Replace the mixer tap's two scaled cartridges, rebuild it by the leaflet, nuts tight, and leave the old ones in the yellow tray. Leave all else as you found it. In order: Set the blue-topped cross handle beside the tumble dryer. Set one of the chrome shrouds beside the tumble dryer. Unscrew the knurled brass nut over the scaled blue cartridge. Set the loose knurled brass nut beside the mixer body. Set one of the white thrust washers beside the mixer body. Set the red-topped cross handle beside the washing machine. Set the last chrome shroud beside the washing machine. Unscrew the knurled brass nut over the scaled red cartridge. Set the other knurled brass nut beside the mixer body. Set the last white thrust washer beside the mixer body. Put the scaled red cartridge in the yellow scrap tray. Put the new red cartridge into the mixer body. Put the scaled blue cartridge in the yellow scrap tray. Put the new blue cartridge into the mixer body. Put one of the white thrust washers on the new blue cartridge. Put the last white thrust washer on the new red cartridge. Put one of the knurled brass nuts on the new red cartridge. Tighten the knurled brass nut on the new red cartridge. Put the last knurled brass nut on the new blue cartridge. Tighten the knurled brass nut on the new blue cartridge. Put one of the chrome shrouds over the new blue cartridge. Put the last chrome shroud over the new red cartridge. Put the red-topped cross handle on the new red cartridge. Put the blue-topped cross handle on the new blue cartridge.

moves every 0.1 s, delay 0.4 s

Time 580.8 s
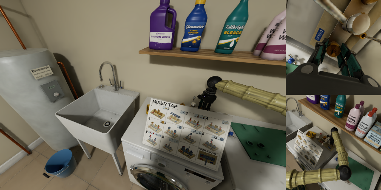C534 R617634399500600500519500598039e672571291

R499499500500499500500
R499499500500483500500
R499499500500462500500
R499499500500452500500
R499499500500449500500e500502500
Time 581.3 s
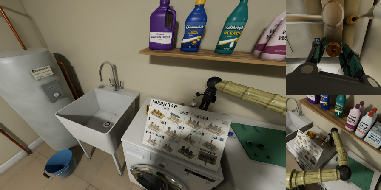C534 R617635399500600500563500578050e672571291

R499499500500449500500
R500499499500449500500
R499499500500449500500e500502501
R499500500500449500500
R499500499500450500500
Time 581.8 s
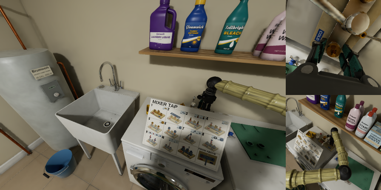C534 R617634399500600500503500600050e672571291

R500499499500450500500
R499498500500449500500
R499499500500449500500e500501500
R499500500500449499500
R500500499500449499500
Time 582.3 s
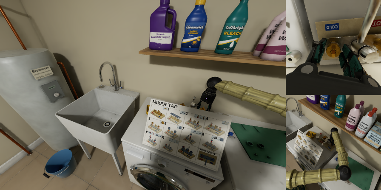C534 R617635399500600500420500560050e672572291

R499499500499449500500e500503501
R499499500499450500500
R499500500500450500500
R499499499500449500500
R499499499500449500500
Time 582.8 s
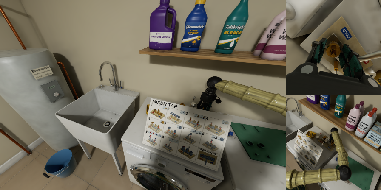C534 R617634399500600501405501470050e672571291

R499499500500449500500e500501500
R500499500500449500500
R500500499500450500500
R499499500500450500500e500503501
R499499500500449500500
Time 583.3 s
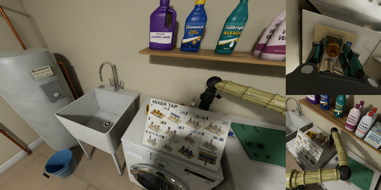C534 R617634399500600500469500405050e672572291

R499500500500449500500
R500499499500450500500
R499499499500449500500
R499499500500449500500e499502502
R499500500500449500500
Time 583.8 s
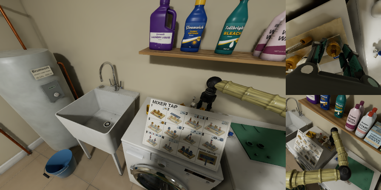C534 R617635399500600500567500426050e672573291

R500500500500459500500
R500499499500479500500
R499499499
hold
R499499500500501499480
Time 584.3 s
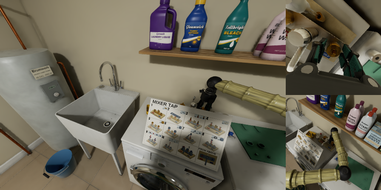C534 R617634399500600500600500502050e672572291

hold
R499499500500500500500
hold
hold
hold
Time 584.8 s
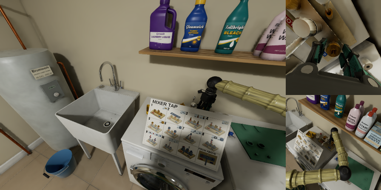C534 R617634399500600500598500521050e672572291

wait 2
R499500500500521500500
R499500500500542500500e500501500
R499501500500550500500
R500501500500551500500
R500501500500551500500e501502499
R500501500500551500500
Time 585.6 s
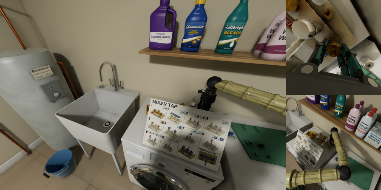C534 R617634399500600500600500499039e672572292

R500501499501550500500
R500501499501551500500
R500501499500551500500
R500501499500551500500e500502500
R500501499500551499500
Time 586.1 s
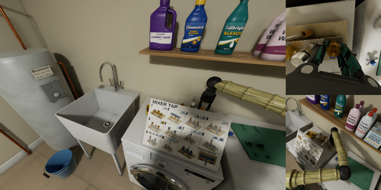C534 R617635399500600500565500424039e672573292

R500501499500551499500
R500501499500550500500
R500501499500551500500e501501498
R500501499500551499500
R500501498500551499500
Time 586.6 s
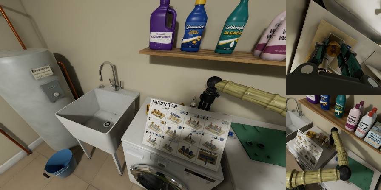C534 R617634399500600500476500403039e672572291

R500501498500551499500e500500500
R500501498500550499500
R499501498500550499500
R499501499500551499500e500503501
R499501499499551500500
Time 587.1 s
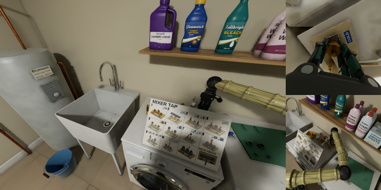C534 R617634399500600500407500463039e672571291

R499501499499551500500
R499501499500551500500
R499501499500551499500
R499501499500550499500
R499501499500551500500e500502500
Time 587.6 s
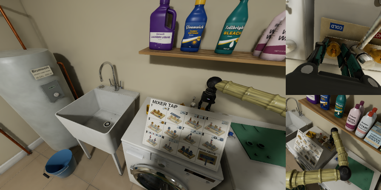C534 R617635399500600500416500554039e672572291

R499501499500551500500
R499501499500551500500
R499501499500550500511
R499500499500537500500e500501500
R499500500500517500500
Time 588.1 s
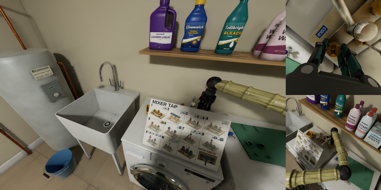C534 R617635399500600500496500600039e672571291

hold
hold
R499498500500487500500
R499499499500467500500
R499499499500453500500
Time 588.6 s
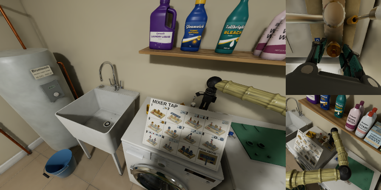C534 R617635399500600500562500578050e672571291

R500500500500449500500e501504499
R500500500500449500500
R500500500500449500500
R499498500500449500500
R498499499500450500500
